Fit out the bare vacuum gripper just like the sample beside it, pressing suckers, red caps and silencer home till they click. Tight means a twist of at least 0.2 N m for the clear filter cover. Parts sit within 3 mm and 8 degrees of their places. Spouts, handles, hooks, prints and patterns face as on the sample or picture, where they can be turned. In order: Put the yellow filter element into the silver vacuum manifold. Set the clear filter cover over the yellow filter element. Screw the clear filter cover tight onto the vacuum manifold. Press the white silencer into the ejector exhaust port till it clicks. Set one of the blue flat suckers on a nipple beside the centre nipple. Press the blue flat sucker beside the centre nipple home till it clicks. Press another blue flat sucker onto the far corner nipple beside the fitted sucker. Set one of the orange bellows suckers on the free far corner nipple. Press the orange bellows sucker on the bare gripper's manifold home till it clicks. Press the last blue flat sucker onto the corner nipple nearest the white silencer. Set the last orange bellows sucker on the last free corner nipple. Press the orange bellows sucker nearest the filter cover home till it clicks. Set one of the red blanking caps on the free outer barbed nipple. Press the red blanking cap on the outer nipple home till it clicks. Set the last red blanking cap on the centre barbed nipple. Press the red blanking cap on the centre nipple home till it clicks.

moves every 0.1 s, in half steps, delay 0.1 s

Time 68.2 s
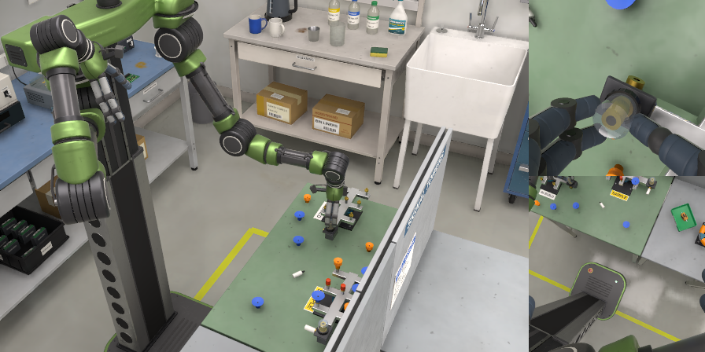C538 R409674551539592505500505400126t500425646i512574647m488574647e400691480 L550838618492595469520532593018t500517643i512480647m488486645e471769651

hold
L497498502497502499500t500485495i500518493m500510496
Lt500499500i500502500m500501500
Lt500501500i500499500m500499500
Lt500502500i500498500m500498500
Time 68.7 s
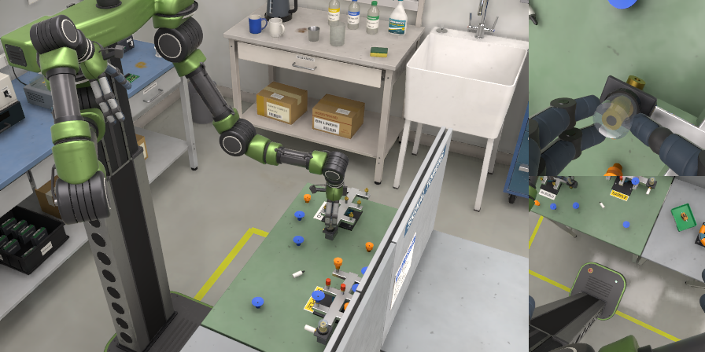C538 R410674551539592505500505400126t500425646i512574647m488574647e400691480 L550838618492595469519532593020t500519644i512478648m488485646e470770652

Lt500503499i500497499m500497499
Lt500508500i500493499m500490500
Lt500511501i500492499m500486501
Lt500508502i500495500m500484502
Lt500504502m500492501
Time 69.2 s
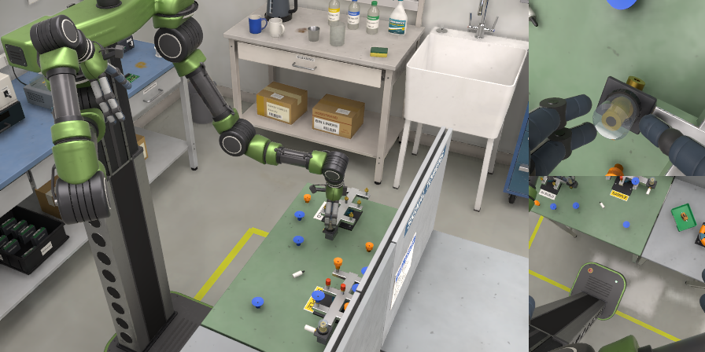C538 R410674551539592505500505400126t500425646i512574647m488574647e400691480 L549838618492594468520533592038t500528644i512471647m488475646e470770652

Li500501500m500498500
L499500503500490500500
L498500504500468500500m500502500
L495498503500438500500
L490498504499406498500
